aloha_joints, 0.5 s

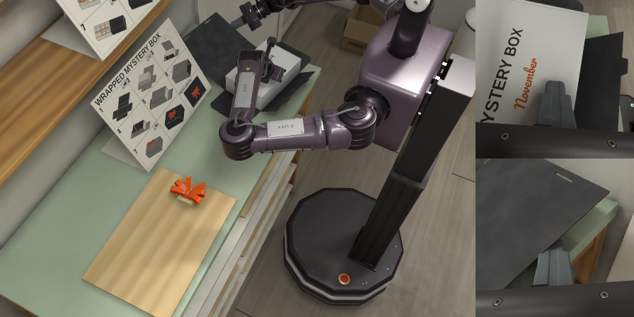R joints 71 46 -96 57 -5 33 -107, 735 -240 934, 61 69 -40, 75 -66 0, 0. L joints 81 36 -86 108 -50 7 -110, 441 -67 990, 0 -68 -74, -100 1 0, 0. Torso joints 741. Base. Camera -48 1029 2192, 29 -49 -82, -86 -51 0
[1.411, 0.635, -1.508, 1.888, -0.878, 0.116, -1.912, 0.00, 1.247, 0.808, -1.677, 0.996, -0.095, 0.583, -1.871, 0.00, 0.741, 0.000, 0.000, 0.000]

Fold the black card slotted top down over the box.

[1.368, 0.733, -1.478, 2.108, -0.847, 0.014, -1.816, 0.00, 1.271, 0.858, -1.693, 1.098, -0.111, 0.601, -1.897, 0.00, 0.741, 0.000, 0.000, 0.000]
